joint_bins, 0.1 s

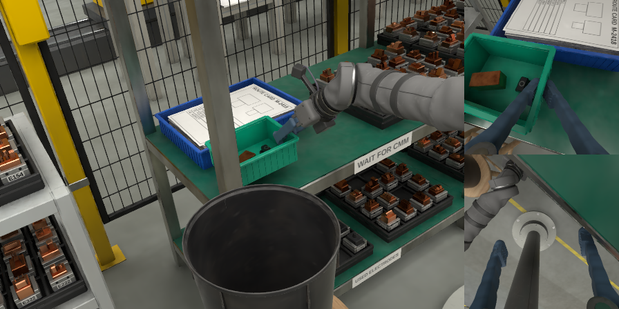R joints 107 19 -99 111 134 -97 97, 416 0 1025, 0 0 -100, 38 -93 0, 124. L joints 23 13 -43 69 9 -44 36, 657 109 629, 72 -13 -68, -34 -92 -18, 5. Camera 215 961 1207, 48 -69 -54, -86 -50 -13

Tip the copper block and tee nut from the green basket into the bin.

128 128 128 128 128 128 128 255 121 132 131 143 130 118 131 0
